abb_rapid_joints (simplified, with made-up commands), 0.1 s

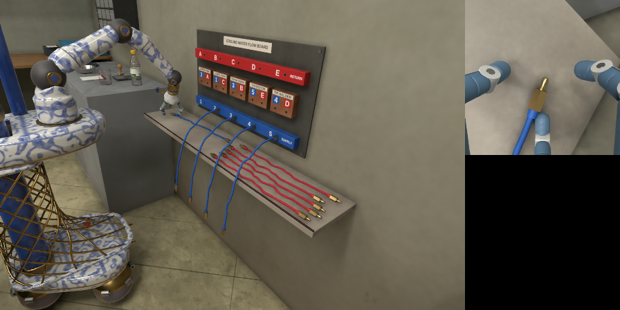R joints -11 58 -7 81 -125 -44 138, 632 192 791, 12 50 -86, 98 9 19, 72, tips 0 -44 146, 38 22 147, -38 22 146. Torso joints 513. Base. Camera -50 -1236 1314, 56 69 -46, 79 -61 4
MoveAbsJ [-11.4,57.8,-7.0,80.6,-124.8,-44.0,138.0], v10, fine, tool0;
g_MoveTo 72.2;
Set_thumb [0.0,-43.9,146.2];
Set_index [38.1,22.0,146.6];
Set_middle [-38.4,22.4,146.4];
Set_torso [513.5];
Set_base [0.0,0.0,0.0];

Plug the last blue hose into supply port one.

MoveAbsJ [-11.4,57.0,-6.9,82.3,-124.6,-43.7,137.3], v80, fine, tool0;
g_MoveTo 72.1;
Set_thumb [0.0,-43.3,146.0];
Set_index [38.1,22.1,146.7];
Set_middle [-38.4,22.1,146.4];
Set_base [-0.1,0.0,0.0];
